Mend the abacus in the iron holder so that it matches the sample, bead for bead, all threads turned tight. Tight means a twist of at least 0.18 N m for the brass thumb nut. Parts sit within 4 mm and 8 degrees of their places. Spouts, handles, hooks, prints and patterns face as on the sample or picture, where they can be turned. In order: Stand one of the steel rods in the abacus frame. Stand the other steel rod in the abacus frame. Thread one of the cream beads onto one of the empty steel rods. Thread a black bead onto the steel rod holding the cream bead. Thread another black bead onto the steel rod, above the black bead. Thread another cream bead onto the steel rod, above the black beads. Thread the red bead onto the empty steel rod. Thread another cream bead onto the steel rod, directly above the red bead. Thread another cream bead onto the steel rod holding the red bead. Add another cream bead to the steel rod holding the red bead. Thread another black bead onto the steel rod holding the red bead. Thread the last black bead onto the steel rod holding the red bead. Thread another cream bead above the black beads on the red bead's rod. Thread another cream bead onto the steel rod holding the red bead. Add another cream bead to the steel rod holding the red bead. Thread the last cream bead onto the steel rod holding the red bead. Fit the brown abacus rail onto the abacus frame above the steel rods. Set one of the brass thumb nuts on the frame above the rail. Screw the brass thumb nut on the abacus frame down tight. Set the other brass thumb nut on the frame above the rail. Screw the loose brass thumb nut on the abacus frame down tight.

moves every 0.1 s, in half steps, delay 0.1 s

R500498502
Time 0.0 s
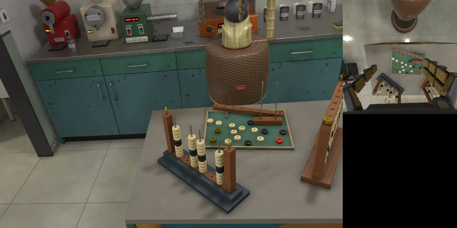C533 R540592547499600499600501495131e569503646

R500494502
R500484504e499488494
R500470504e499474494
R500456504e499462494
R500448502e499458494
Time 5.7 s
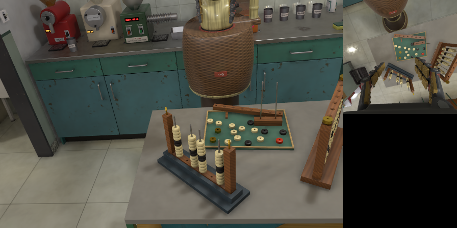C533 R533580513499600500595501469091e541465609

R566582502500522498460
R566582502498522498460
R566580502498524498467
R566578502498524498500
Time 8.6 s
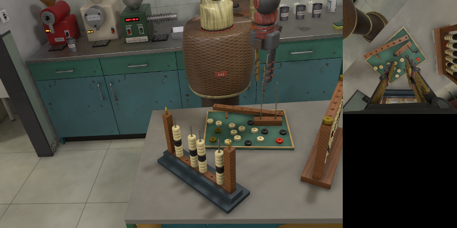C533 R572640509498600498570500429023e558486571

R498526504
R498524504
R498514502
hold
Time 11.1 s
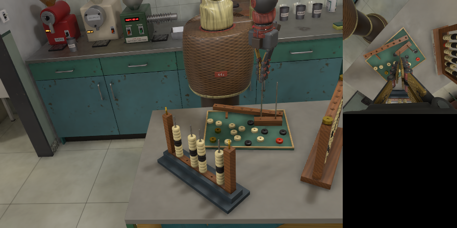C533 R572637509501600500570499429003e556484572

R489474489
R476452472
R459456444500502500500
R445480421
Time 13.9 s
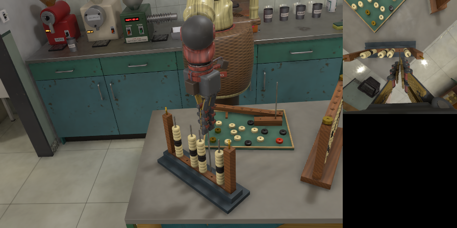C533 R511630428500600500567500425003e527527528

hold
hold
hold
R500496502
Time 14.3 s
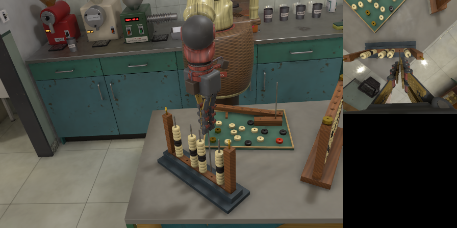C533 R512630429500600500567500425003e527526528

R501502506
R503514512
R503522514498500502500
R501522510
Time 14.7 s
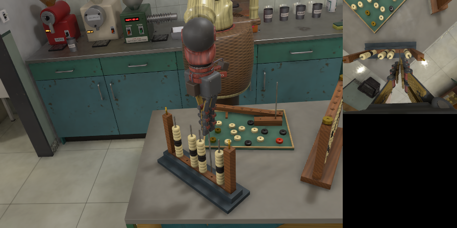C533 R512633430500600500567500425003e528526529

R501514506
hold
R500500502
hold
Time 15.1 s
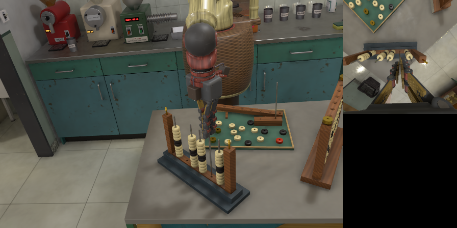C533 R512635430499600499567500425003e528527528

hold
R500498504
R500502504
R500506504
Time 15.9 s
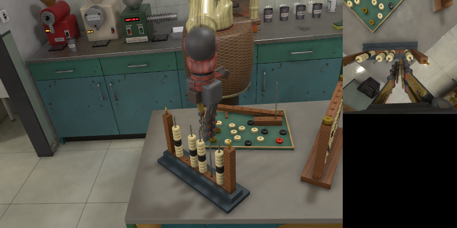C533 R512638430499600499567500425003e528528528

R500506504
R500506504
R500508504
R500508502
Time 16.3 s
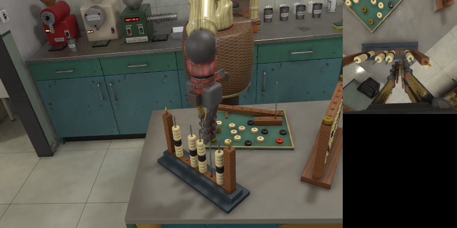C533 R512640430499600499567500425003e528529528

R500508502
R500504504
hold
hold
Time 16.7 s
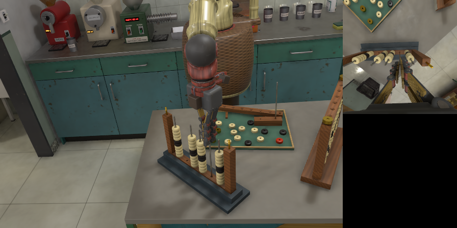C533 R512642430499600499567500425003e528530527

hold
R500498502500500500511
hold
hold
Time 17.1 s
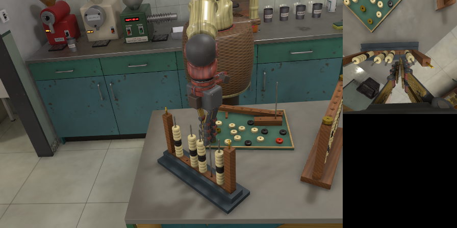C533 R512642430499600499567500425003e528530527

hold
hold
hold
hold
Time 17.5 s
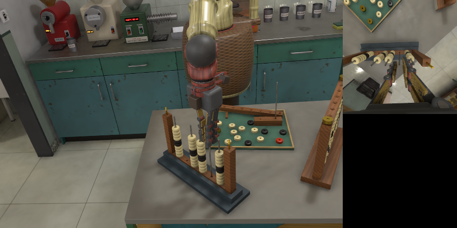C533 R512642430499600499567500425016e528530527

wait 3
R500496504
hold
R500494504
hold
hold
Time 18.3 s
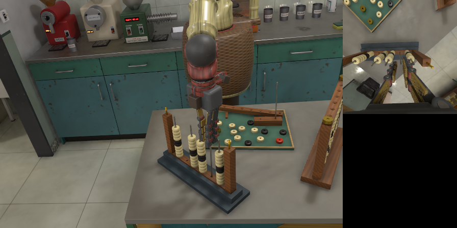C533 R512642430499600499567500425016e528530527

R500466504500500500519
R505438509
R525430530
R551454559500502500500
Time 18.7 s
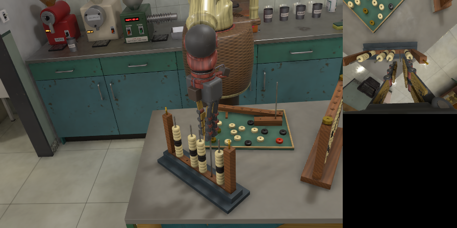C533 R514633432499600499566500425016e529522531

R569476576
R575490583
R577500585502500498500
R577502583502502498500
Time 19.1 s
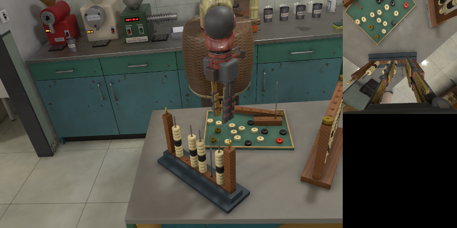C533 R530631448499600498566499425035e537508541

R575502583
R575500585
R575498587
R575498585
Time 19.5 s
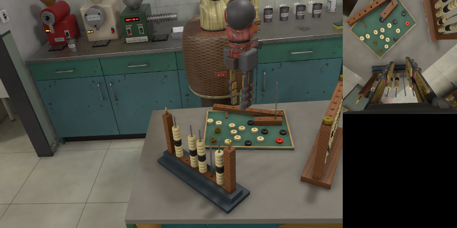C533 R544631463499600499565499424035e543500548

R575500585502502498500
R573500585
R573500585
R573500583
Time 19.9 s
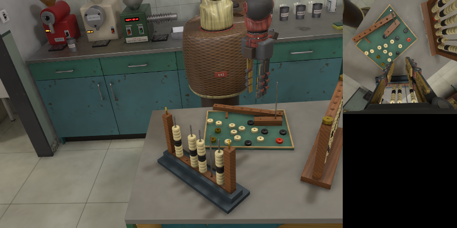C533 R563632482500600499565499424035e552491560

R575500585
R573500583
R569500578502502498500
R560500570
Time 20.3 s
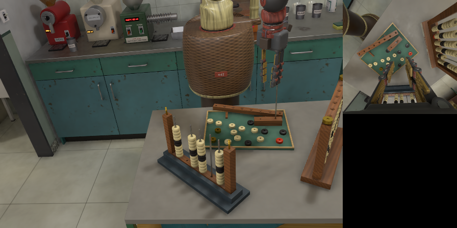C533 R579633498500600499564500423035e560487569

R546500552
R529498537
R515496517
hold
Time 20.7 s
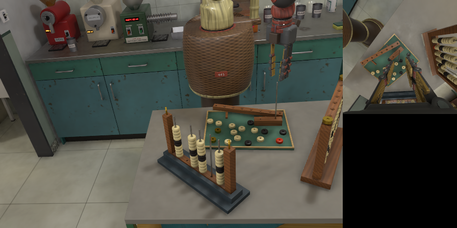C533 R586633506500600500564500423035e563485572

hold
hold
R498496504
hold
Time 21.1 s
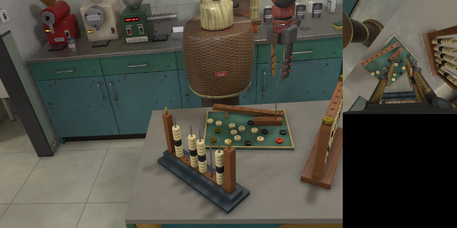C533 R587633506500600500564500423035e563485573

hold
R496496504
hold
hold
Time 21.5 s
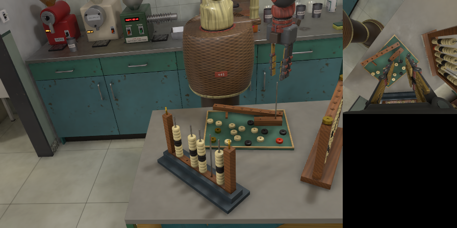C533 R586633506500600500564500423035e563485573

hold
R494516499502500498486
R490534497502500496500
R490542499502500496500
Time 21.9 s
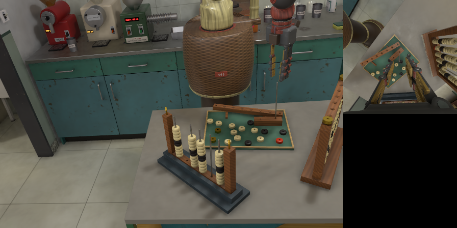C533 R586636506501600501564500423035e563486572

R494536499
R496534504
R498528504
R498516504
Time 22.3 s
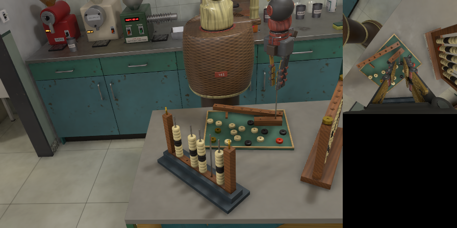C533 R585645506502600502564500423021e564491565

hold
hold
R498496502500500498478
hold
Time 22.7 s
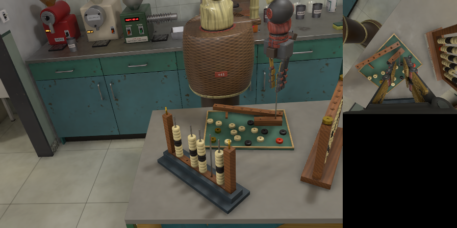C533 R585646506503600502564499423021e564492565

R498496502
hold
hold
hold
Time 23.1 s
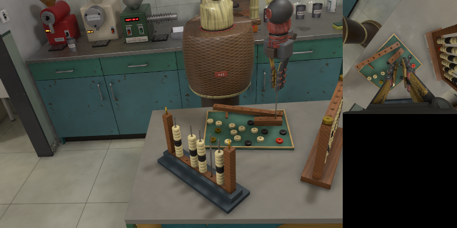C533 R585646506503600502564499423009e563492565

hold
hold
hold
hold
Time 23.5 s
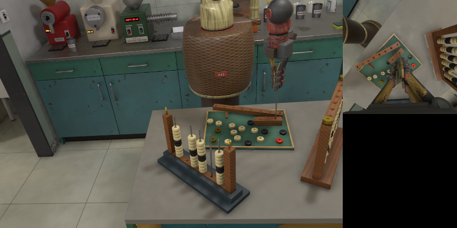C533 R585646506503600502564499423003e563492565

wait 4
R502492504496500504500
R505486507493500505500
R505472507
R502464504
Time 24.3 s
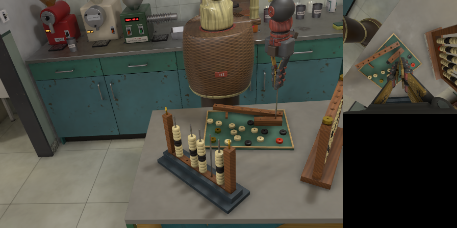C533 R586644506501600499564499423003e564491566

R498462502500500500500
R498466502
R498478502
hold
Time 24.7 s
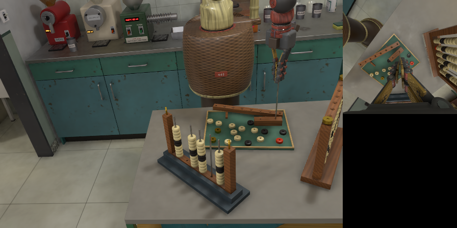C533 R586637506500600499564499423003e563487571

hold
hold
hold
R484472497
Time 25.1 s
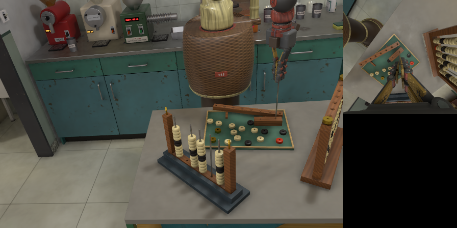C533 R586637506500600499564499423003e563487571

R467452487
R438456470
R413480458
R402494449
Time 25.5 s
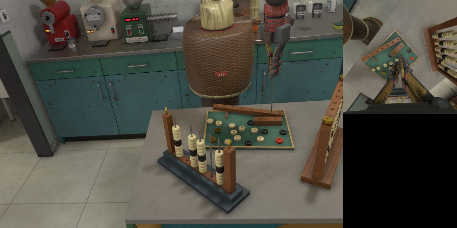C533 R575630501501600499564499423003e557484572

R400496447500498502500
R402496451500498502500
R402494453
R402494453
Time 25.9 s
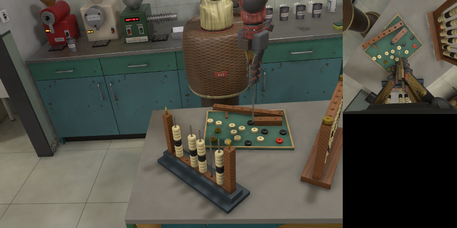C533 R557630491501600500564499424003e550486567

R400494451500498502500
R400494449
R400496449
R400494449
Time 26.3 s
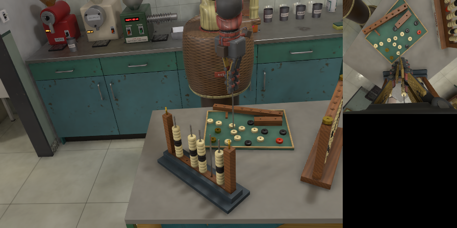C533 R536630481501600500565500424003e541490561

R402494451
R402494449
R404496447498498500500
R407496443
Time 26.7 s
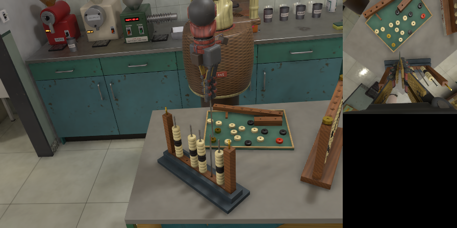C533 R513629469501600500565500424003e528497553

R409496442
R419496441
R431496446
R450496457
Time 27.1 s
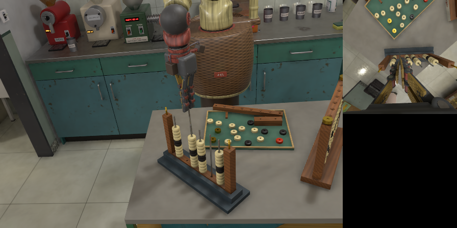C533 R497629458501600501566500425003e521504547

R466496471
R485496489
hold
hold
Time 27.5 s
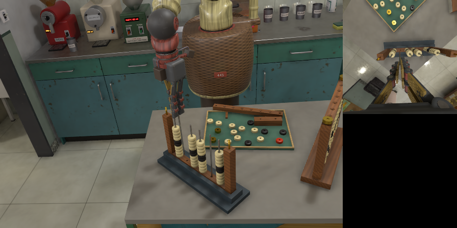C533 R490629452501600500566500425003e517510543

R504496502
hold
R504498500
R506498501
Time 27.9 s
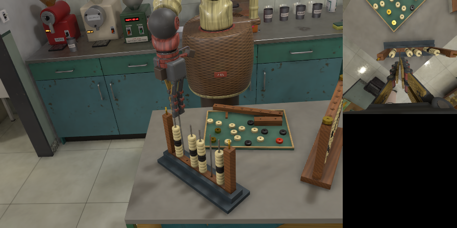C533 R490629452500600500566500425003e517510543

hold
hold
hold
R506510505500500502500
R512524505
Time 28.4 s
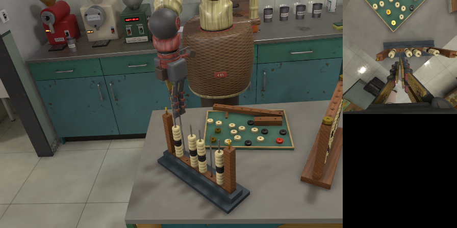C533 R491629452500600500566500425003e518510542

R512528505500500502500
R508520505
R504510504
Re499506488
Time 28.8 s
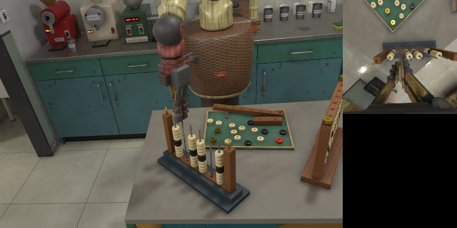C533 R492635452499600500566501425003e518512541

hold
hold
hold
R502502502
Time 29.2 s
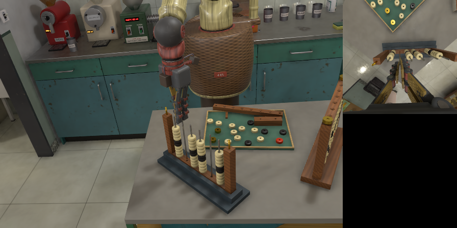C533 R492635453499600500566500425003e518511541

R502506502
R502508502
R500506502
R500506502
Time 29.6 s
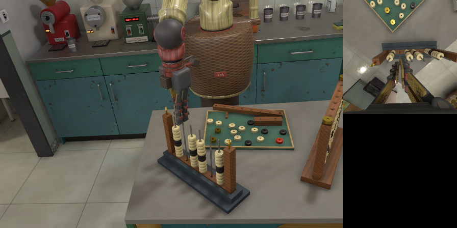C533 R492637453499600500566500425003e518513540

R502508504
R502508504
R502506504
R502506502
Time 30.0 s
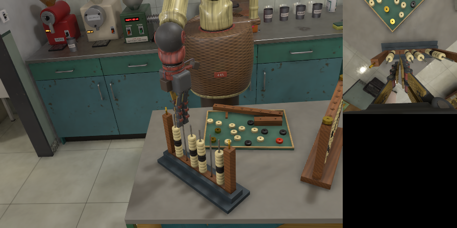C533 R492640453499600500566500425003e518514540

R502508502
R500508502
R500506504
R502502504
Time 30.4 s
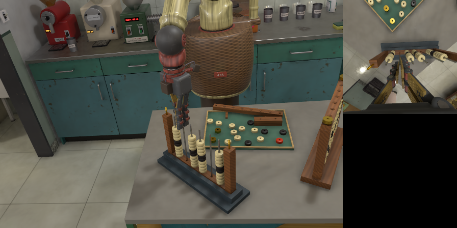C533 R492641453499600500566500425003e518515539

hold
hold
hold
R500498502500500500511
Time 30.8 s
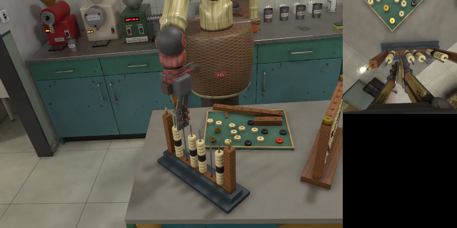C533 R492642453499600500566500425003e518515539

hold
hold
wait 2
R502498502
hold
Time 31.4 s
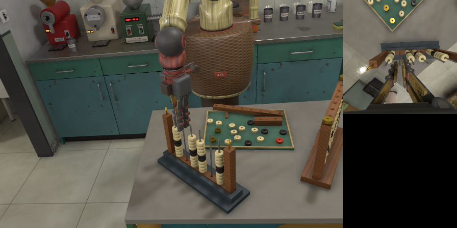C533 R492642453499600500566500425014e518515539

hold
hold
hold
hold
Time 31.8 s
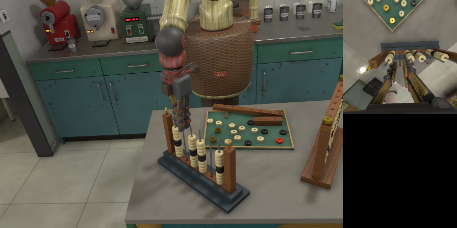C533 R492642453499600500566500425016e518515539

hold
R500496504
R500494504
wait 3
R502466502500500500518
R508438505500502500500
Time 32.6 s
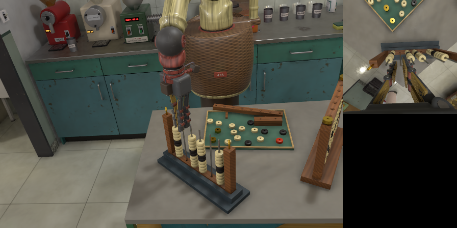C533 R492642453499600500566500425016e518514539

R537430517498510500500
R569454534500522500500
R593488540500530500500
R601520541502534500500
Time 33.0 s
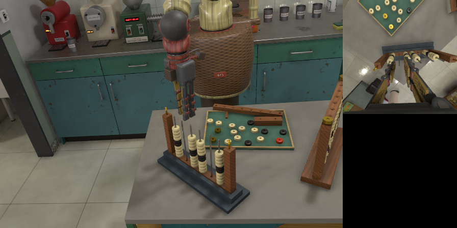C533 R499631456499600499560499420030e522506544

R599544541502536500500
R593552538502536500500
R587560540500534498500
R585562540500534498500
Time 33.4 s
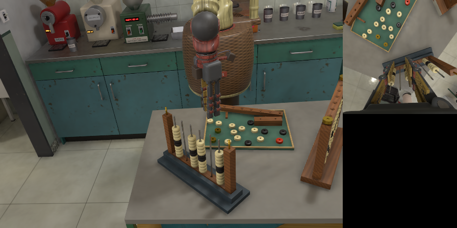C533 R522641464499600500535501406034e534504546

R581564539500534500500
R581566537500534500500
R581568537500534498500
R579570535498534498500
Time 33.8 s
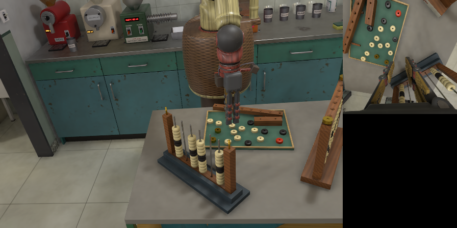C533 R540655471499600501511501401034e543509543

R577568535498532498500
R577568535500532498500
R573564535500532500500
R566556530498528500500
